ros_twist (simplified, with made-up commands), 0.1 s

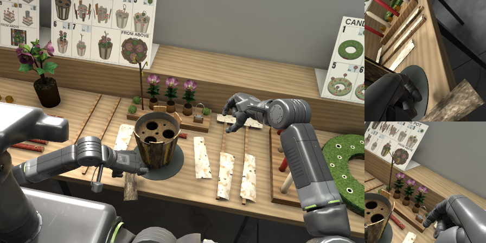R 436 -340 1177, 5 39 -92, 95 28 16, 26, tips 15 18 124, 15 76 125, 6 43 74, -10 40 66, -21 39 60. L 377 -53 890, 24 8 -97, -30 95 0, 30, tips 16 -16 107, 16 -78 107, 7 -43 74, -10 -40 66, -22 -39 59. Base. Camera -176 -280 1796, 68 8 -73, 17 -98 6

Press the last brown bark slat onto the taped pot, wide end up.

right_twist: {linear: {x: 0.000, y: 0.000, z: 0.000}, angular: {x: 0.00, y: 0.00, z: 0.00}}
right_gripper: {position: 0.026}
right_thumb: {thumb_x: 0.000, thumb_y: 0.000, thumb_z: 0.000}
right_index: {index_x: 0.000, index_y: 0.000, index_z: 0.000}
right_middle: {middle_x: 0.000, middle_y: 0.000, middle_z: 0.000}
right_ring: {ring_x: 0.000, ring_y: 0.000, ring_z: 0.000}
right_little: {little_x: 0.000, little_y: 0.000, little_z: 0.000}
left_twist: {linear: {x: -0.002, y: 0.004, z: -0.060}, angular: {x: 0.00, y: 0.00, z: -0.04}}
left_gripper: {position: 0.031}
left_thumb: {thumb_x: 0.000, thumb_y: 0.000, thumb_z: 0.000}
left_index: {index_x: 0.000, index_y: 0.000, index_z: 0.000}
left_middle: {middle_x: 0.000, middle_y: 0.000, middle_z: 0.000}
left_ring: {ring_x: 0.000, ring_y: 0.000, ring_z: 0.000}
left_little: {little_x: 0.000, little_y: 0.000, little_z: 0.000}
cmd_vel: {linear: {x: 0.000, y: 0.000}, angular: {z: 0.00}}
